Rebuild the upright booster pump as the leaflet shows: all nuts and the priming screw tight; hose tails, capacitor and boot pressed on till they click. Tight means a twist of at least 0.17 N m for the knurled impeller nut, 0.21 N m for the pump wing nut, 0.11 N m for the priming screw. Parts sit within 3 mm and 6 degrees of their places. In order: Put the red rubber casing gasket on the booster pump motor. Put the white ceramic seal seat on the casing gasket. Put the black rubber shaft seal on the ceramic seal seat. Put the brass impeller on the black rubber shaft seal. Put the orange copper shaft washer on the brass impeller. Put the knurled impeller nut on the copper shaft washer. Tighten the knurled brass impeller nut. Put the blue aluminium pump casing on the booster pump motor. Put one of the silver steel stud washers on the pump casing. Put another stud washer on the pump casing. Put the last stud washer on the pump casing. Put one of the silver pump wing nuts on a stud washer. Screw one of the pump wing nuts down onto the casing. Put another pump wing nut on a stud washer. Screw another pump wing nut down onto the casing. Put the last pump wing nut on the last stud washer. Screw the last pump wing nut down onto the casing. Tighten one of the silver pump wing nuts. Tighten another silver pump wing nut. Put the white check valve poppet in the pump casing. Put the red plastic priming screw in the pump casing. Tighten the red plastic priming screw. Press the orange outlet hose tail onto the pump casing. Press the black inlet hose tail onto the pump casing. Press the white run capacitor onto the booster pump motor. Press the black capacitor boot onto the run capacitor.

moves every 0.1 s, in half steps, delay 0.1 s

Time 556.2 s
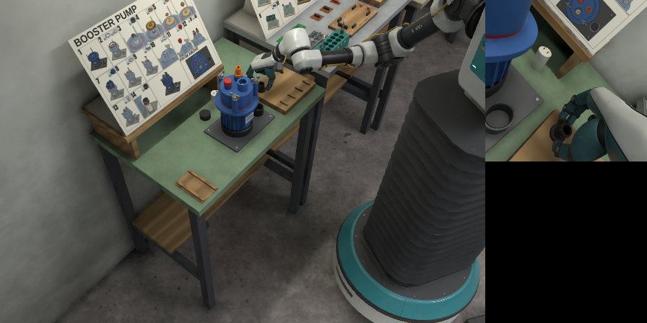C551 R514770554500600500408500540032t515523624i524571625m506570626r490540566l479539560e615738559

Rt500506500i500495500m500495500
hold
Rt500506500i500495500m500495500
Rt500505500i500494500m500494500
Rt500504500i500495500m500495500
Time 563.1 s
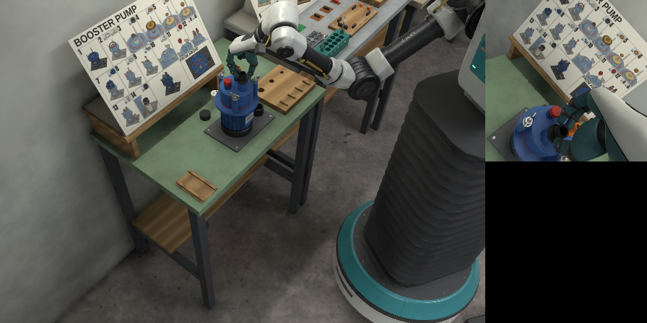C551 R499721512500600500409500541021t515527625i524564626m506563625r490543556l478542550e582723508

Rt500498500r500499504l501497505
Rt500501500r500497504l501499506
Rr500498504
R501492498
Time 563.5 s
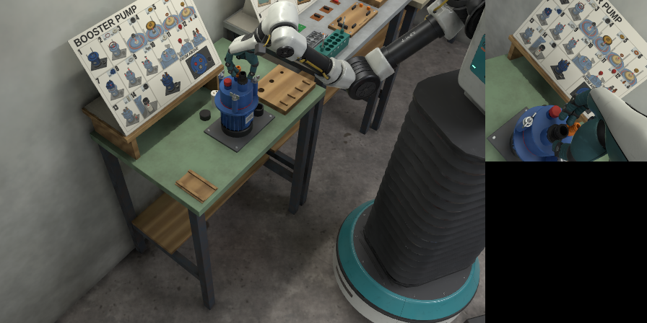C551 R499721512500600500409500541031t515524625i524570625m506569625r490541561l479539556e582723508

R502478500l500500502
R502458501r500501501
R498438509r500501501
R492432520r500501501
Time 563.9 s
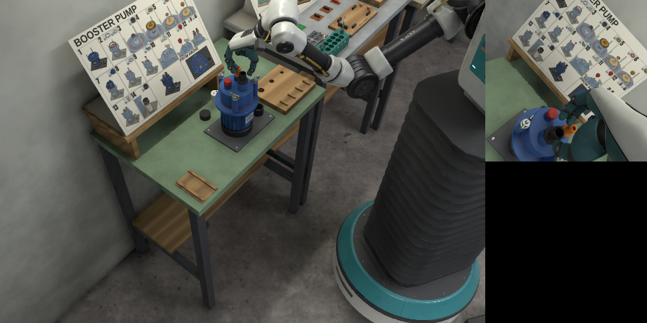C551 R498717512500600500409500540030t515524624i524570625m506569625r490540565l478539559e581721508

R483460539
R479498550r500500501
R483528539
R492532518
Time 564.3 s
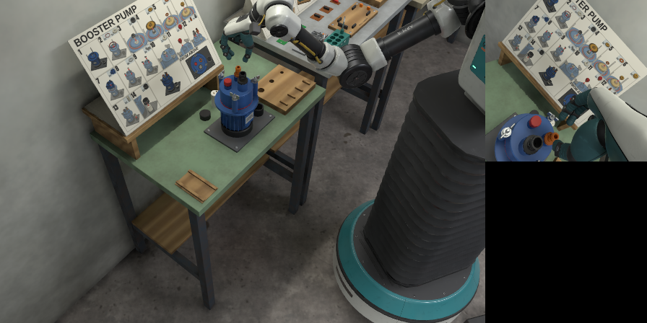C551 R495712519500600500409500540030t515524624i524570625m506569625r490540566l478539559e576716513

R500524502
hold
hold
hold
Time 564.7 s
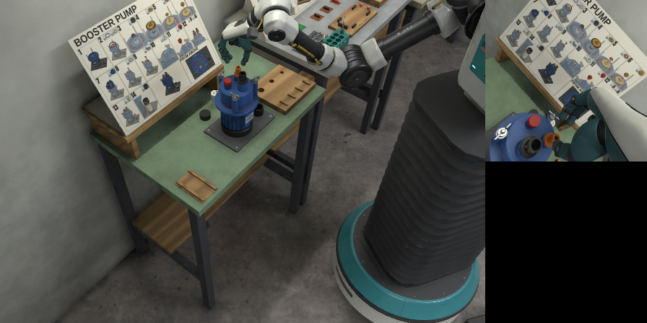C551 R494716521500600500409500540030t515524624i524570625m506569625r490540566l478539559e577719515

hold
Rt500499500i500502500m500499500
Rt499490502i498512502m499490494
Rt499477502i496524502m499476475
Rt500470499i493527499m500477461
